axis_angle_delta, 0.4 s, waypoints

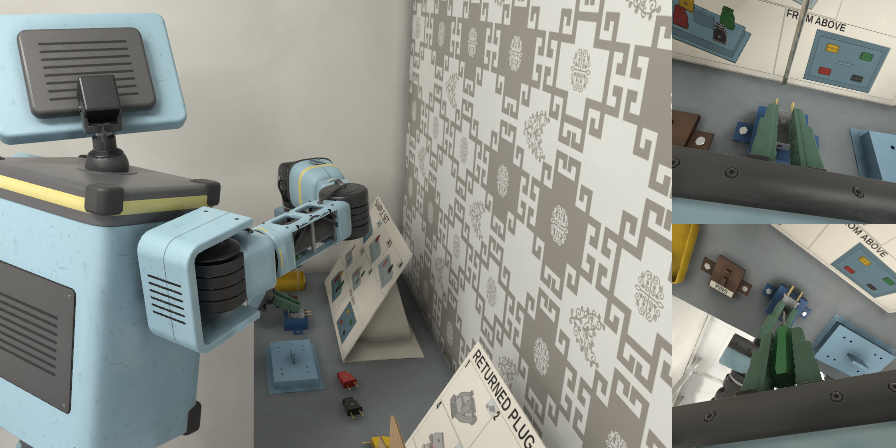R 533 -30 183, 0 0 -100, -9 -100 0, 18. L 520 -28 52, 56 -68 -47, -78 -63 0, 13. Base. Camera -632 -897 812, 79 51 -35, 55 -84 1

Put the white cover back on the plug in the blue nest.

right position: 0.0 0.0 -0.4; gripper: 0.0
left position: -0.4 0.4 0.3; rotation: 0.80 0.59 -0.01 1.0; gripper: 2.4
base: 0.0 0.0 0.0
